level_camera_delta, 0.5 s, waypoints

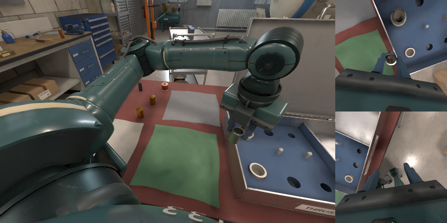R 413 246 -20, 16 98 9, 44 1 -90, 68. L 189 273 244, 12 98 13, 69 1 -72, 31. Base. Head 43 40. Camera 415, 0 64 77, 100 0 0

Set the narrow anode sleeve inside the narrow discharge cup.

R500500500500500500500 L569516446500508500496 B500500500 E500500
